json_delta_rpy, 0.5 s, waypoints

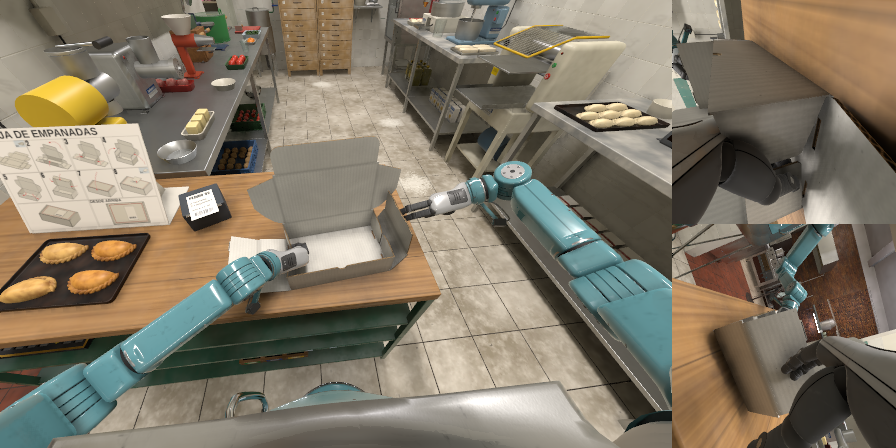R 519 -264 102, 38 43 -82, -30 90 33, 86, tips 15 -3 124, 21 97 125, 5 99 125. L 485 86 21, 74 18 -65, -19 98 5, 0, tips 14 -40 124, 19 -52 125, 2 -51 125. Base. Camera 120 -7 558, 65 -6 -76, -9 -100 0

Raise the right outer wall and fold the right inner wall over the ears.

{"right": {"position": {"x": 0.4, "y": 48.3, "z": -15.0}, "rotation": {"roll": 12.0, "pitch": 0.9, "yaw": 6.5}, "grip": 0.89, "thumb": {"thumb_x": 0.1, "thumb_y": 0.1, "thumb_z": 0.0}, "index": {"index_x": -0.1, "index_y": -0.8, "index_z": -0.1}, "middle": {"middle_x": -0.9, "middle_y": -1.3, "middle_z": 0.0}}, "left": {"position": {"x": 0.5, "y": 1.4, "z": -6.8}, "rotation": {"roll": 0.3, "pitch": -0.6, "yaw": 0.0}, "thumb": {"thumb_x": 8.9, "thumb_y": -29.3, "thumb_z": -14.8}, "index": {"index_x": 0.3, "index_y": 19.2, "index_z": -9.6}, "middle": {"middle_x": 2.1, "middle_y": 9.3, "middle_z": -5.0}}}
